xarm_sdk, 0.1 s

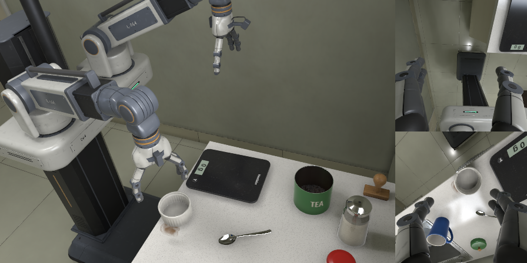R 514 -272 154, 0 -1 -100, 51 86 -1, 105, tips 0 -61 147, 12 61 148, -12 61 148. L 503 196 245, 1 0 -100, 0 -100 0, 126, tips 0 75 145, 12 -74 147, -12 -74 147. Camera 945 -734 827, -41 64 -65, 89 44 -13
right.set_servo_cartesian([513.7, -272.3, 153.7, -179.6, 0.2, 149.5])
right.set_gripper_position(705)
right.move_thumb(0.0, -61.0, 147.3)
right.move_index(11.5, 60.7, 147.9)
right.move_middle(-11.5, 60.7, 147.9)
left.set_servo_cartesian([503.3, 195.5, 245.1, 179.8, -0.3, 0.0])
left.set_gripper_position(850)
left.move_thumb(0.0, 75.1, 145.4)
left.move_index(11.5, -74.1, 146.5)
left.move_middle(-11.5, -74.1, 146.5)

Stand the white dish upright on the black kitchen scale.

right.set_servo_cartesian([513.9, -251.1, 117.7, -179.9, 0.2, 145.7])
right.set_gripper_position(677)
right.move_thumb(0.0, -61.5, 146.3)
right.move_index(11.5, 60.1, 147.7)
right.move_middle(-11.5, 60.1, 147.7)
left.set_servo_cartesian([503.5, 203.1, 243.5, 180.1, -0.3, 0.0])
